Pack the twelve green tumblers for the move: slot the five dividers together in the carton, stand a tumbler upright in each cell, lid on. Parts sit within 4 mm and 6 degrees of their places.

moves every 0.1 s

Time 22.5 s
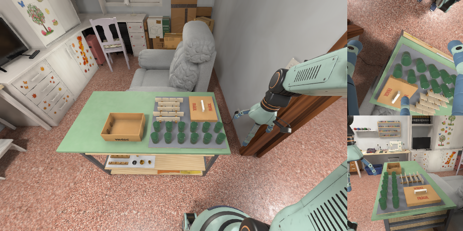C550 R587620328501600500400501505142t500418647i571541647m429541647e561509260

Rt500501500i499500500m501500500
R498500501t500512500i490494500m510494500
R495500504
R495500504t500510499i491495499m509495499
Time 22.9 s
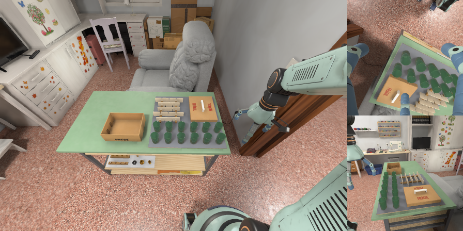C550 R585620329501600500400501505125t500429647i561535647m439535647e561510260

Rt500507499i491495499m509495499
Rt500506500i490495500m510495500
Rt500505500i490494500m510494500
Rt500506500i489494500m511494500
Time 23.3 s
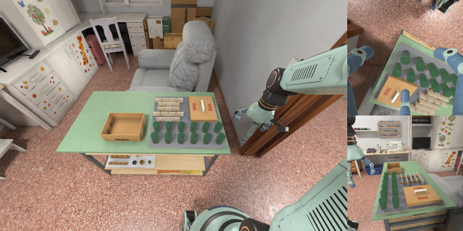C550 R585620329501600500400501505103t500437647i550529647m450529647e561510261

Rt500507500i490494500m510494500
Rt500508500i490494500m510494500
Rt500509500i490494500m510494500 B502503500
Rt500509500i490494500m510494500 B505508500
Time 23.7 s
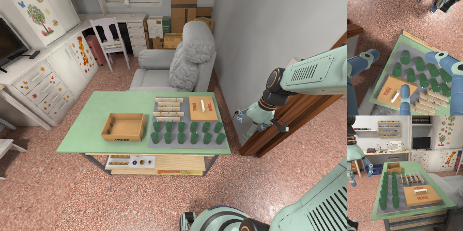C550 R585620329501600500400501505081t500446647i539523647m461523647e561510261

Rt500509500i490494500m510494500 B509513500
Rt500511500i490494500m510494500 B512517500
Rt500512500i489494500m511494500 B515521500
Rt500512500i489494500m511494500 B517524500
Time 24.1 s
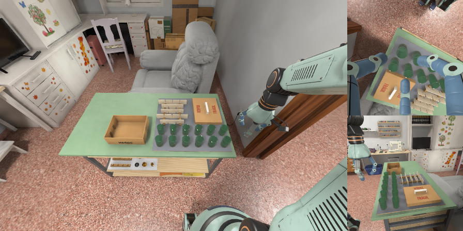C550 R585620329501600500400501505049t500461647i525515647m475515647e562510260

Rt500512500i489494500m511494500 B520528500
Rt500512500i491495500m509495500 B522531500
Rt500512500i495497500m505497500 B523533500
Rt500512500i497498500m503498500 B524535500
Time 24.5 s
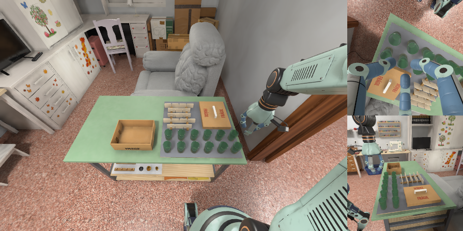C550 R585620329501600500400501505025t500476647i516509647m484509647e563510259

Rt500504498i493496497m507496497 B526537500
Rt500499500i499499500m501499500 B526537500
Rt500505498i494496497m506496497 B526537500
Rt500514495i486492492m514492492 B526537500
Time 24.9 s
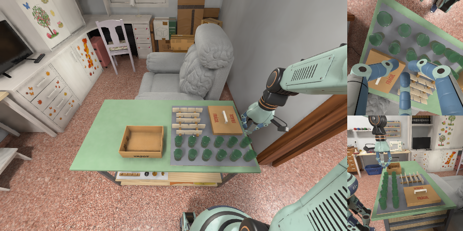C550 R585620329501600500400501505013t500482645i511506645m489506645e563510259

Rt500521490i477487484m523487484 B525536500
Rt500498502i507504503m493504503 B523534500
Rt500493505 B522531500
B520528500
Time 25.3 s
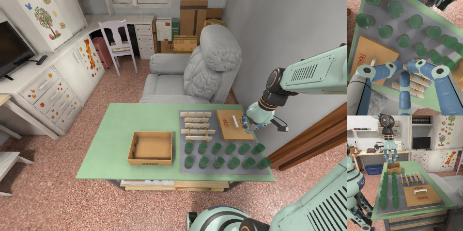C550 R585620329501600500400501505013t500485646i512507645m488507645e563510259

B518525500
R500500500 B515521500
B512518500
B509514501
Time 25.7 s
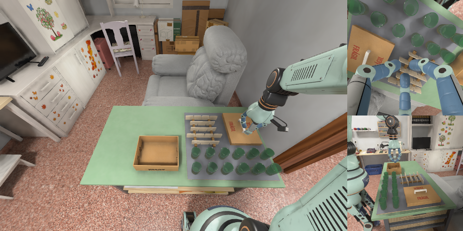C550 R585620329501600500400501505018t500483647i515508646m485508646e562510260

B506509501
hold
hold
hold
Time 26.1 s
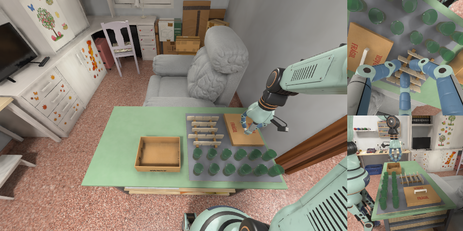C550 R585620329501600500400501505018t500483647i515508646m485508646e561510261

hold
hold
hold
hold
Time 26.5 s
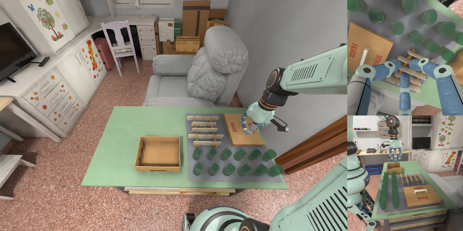C550 R585620329501600500400501505018t500483647i515508646m485508646e561510260

hold
R498502501500502500500
R496505503500505500500
R493509506500509500500
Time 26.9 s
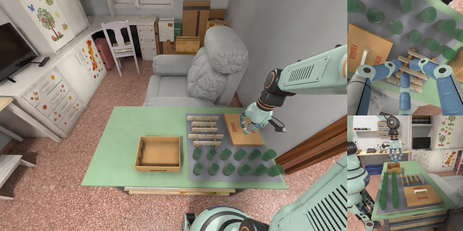C550 R584622330501600500401501511018t500483647i515508646m485508646e561510261

R490512509500513500500
R487515510500517500500
R486516511500518500500
R486517511500518500500
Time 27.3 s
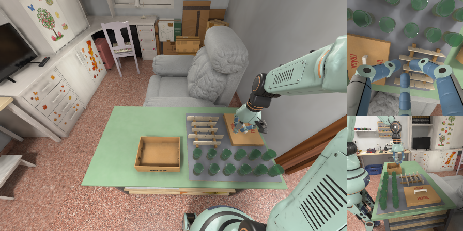C550 R579627334501600500405501532018t500483647i515508646m485508646e561512267

R486517511500518500500
R486517511500519500500
R486517511500519501500
R486517512501518501500
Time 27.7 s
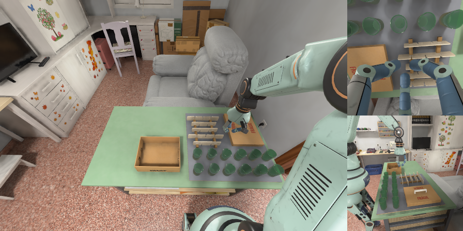C550 R572636339501600499420501560018t500483647i515508646m485508646e560515275

R486518511501518500500
R486517511500519500500
R486517511500518500500
R486517511500518500500
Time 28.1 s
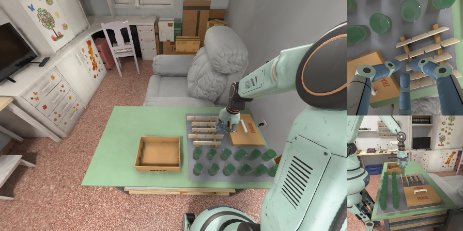C550 R566644344501600499439501580018t500483647i515508646m485508646e559520282

R486517511500518500500
R487516510500519500500
R488515509501519501500
R490513508501518501500
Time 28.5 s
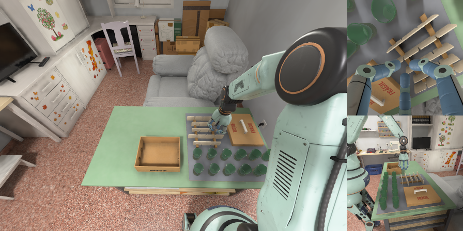C550 R560650348500600500465500593018t500483647i515508646m485508646e557524289

R491512507500518500500
R492511506500518500500
R493511506500518500500
R492515507500516500500
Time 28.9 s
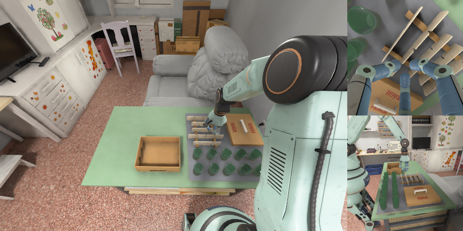C550 R557656351500600499491501600018t500483647i515508646m485508646e555528294

R489519508500513500500
R487528509500508500500
R488534510
R492529507
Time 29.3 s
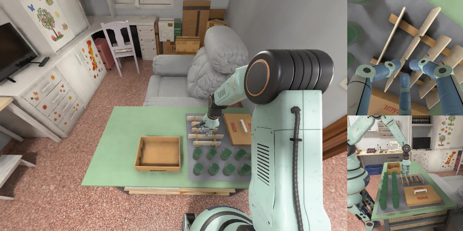C550 R552668355500600499501501600018t500483647i515508646m485508646e553536302

R497518503
R500508500
hold
hold
hold
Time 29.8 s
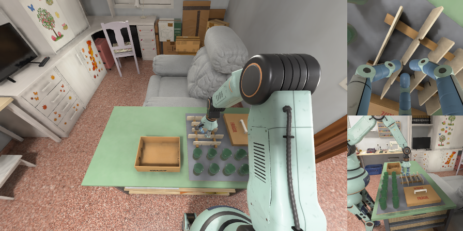C550 R551671356500600500501500600018t500483647i515508646m485508646e552539305

R502502501
R505505502
R505511502
R503516501t500506500i496498501m504498501
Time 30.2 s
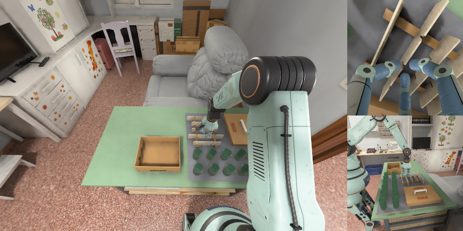C550 R553675356500600499501501600018t500484647i515508646m485508646e553541306

R501514500
R500509500t500506500i496498500m504498500
R500505499t500506499i494497499m506497499
Rt500502500
